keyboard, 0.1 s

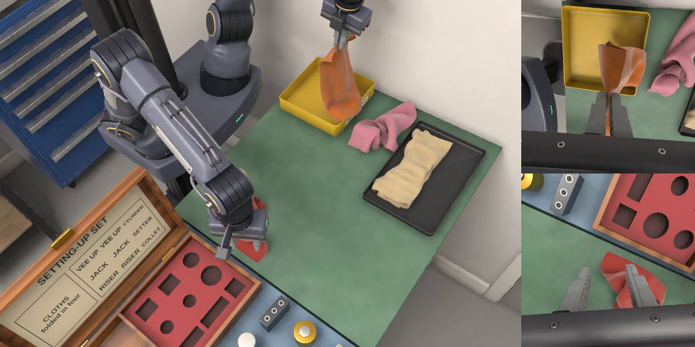R -129 919 432, 0 100 0, -99 0 15, 42. L 116 826 935, -11 99 9, 77 14 -62, 4. Camera 1091, -9 83 55, 99 10 0

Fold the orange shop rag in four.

L> a4 f6 w3 x4
